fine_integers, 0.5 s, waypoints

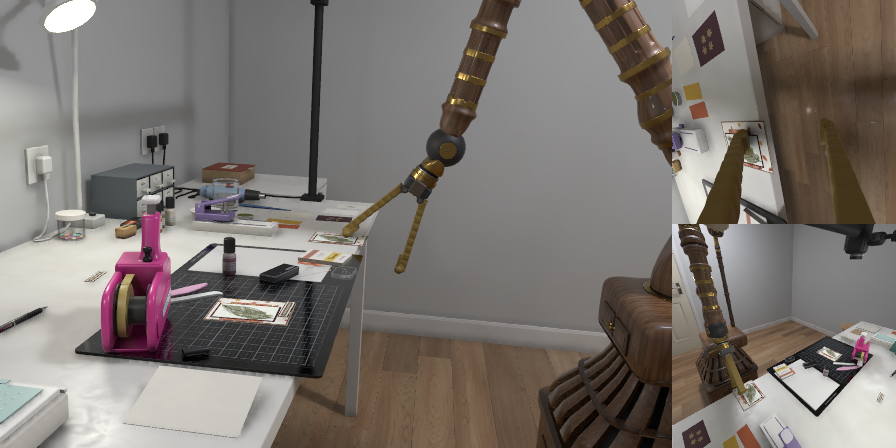R 759 -106 723, 51 -1 -86, -86 2 -51, 140. Camera 626 1503 1160, 14 -96 -22, -99 -15 5
75899,-10597,72343,-19030,19452,-5302,14000

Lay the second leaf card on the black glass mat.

73268,-10601,72143,-19083,19517,-5220,14000
